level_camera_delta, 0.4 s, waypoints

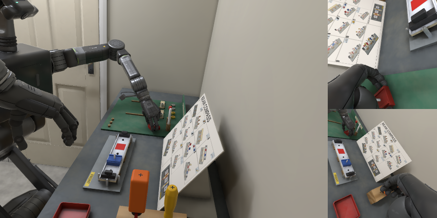R -218 281 387, 0 100 0, 84 0 54, 64, tips 14 7 124, 21 86 126, 4 87 126, -13 87 122, -27 89 109. L -1 565 973, 22 97 13, -52 1 86, 42, tips 15 -17 124, 24 -74 126, 6 -74 125, -9 -42 57, -22 -41 52. Base. Camera 593, 5 43 90, 99 -11 0

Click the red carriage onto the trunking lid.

R500500500500500500499t500500500i500500500m500500500r500500500l500500500 L502498502499500504512t500505500i500492500m500493500r500502503l500500502 B500500500
